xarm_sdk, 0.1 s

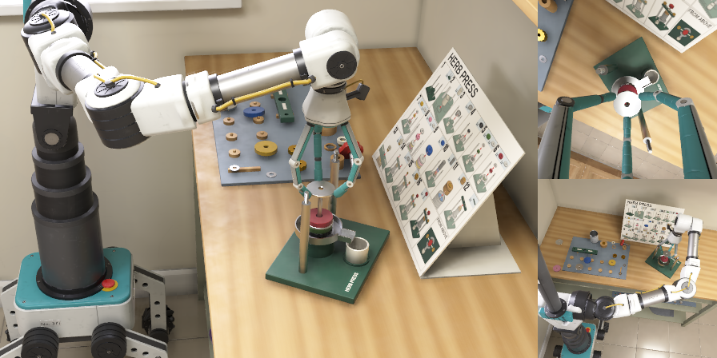R 535 -538 153, 0 0 -100, 0 -100 0, 47, tips 0 -30 199, 25 15 199, -26 15 199. Base. Camera 272 -1814 1025, 11 83 -55, 99 -12 2
arm.set_servo_cartesian([535.2, -538.2, 152.9, 179.9, 0.3, 0.1])
arm.set_gripper_position(229)
arm.move_thumb(0.0, -30.2, 199.0)
arm.move_index(25.5, 15.1, 199.3)
arm.move_middle(-26.4, 14.7, 199.0)
base.move(0.0, 0.0, 0.0)

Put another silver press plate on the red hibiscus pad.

arm.set_servo_cartesian([535.3, -538.4, 112.6, 179.9, 0.2, 0.0])
arm.set_gripper_position(157)
arm.move_thumb(0.0, -22.7, 197.7)
arm.move_index(15.0, 8.7, 196.9)
arm.move_middle(-15.6, 9.7, 196.3)
base.move(0.0, 0.1, 0.0)
